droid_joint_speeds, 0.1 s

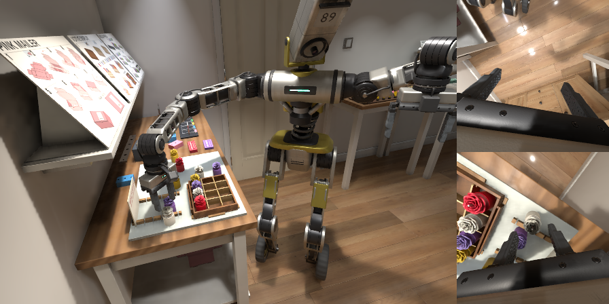R joints 86 38 -93 50 91 -84 111, 581 -344 104, 0 0 -100, 99 -15 0, 54. L joints -14 111 34 118 -63 96 -141, 330 332 303, 0 0 -100, 0 100 0, 110. Torso joints 407. Base. Camera 1065 116 597, -81 -37 -46, -38 92 -7

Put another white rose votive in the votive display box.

[-0.16, -0.06, 0.02, -0.09, -0.04, 0.14, -0.03, 0.51, 0.00, -0.01, 0.00, 0.00, 0.00, 0.00, 0.00, 0.00, 0.000, 0.000, 0.000, 0.00]
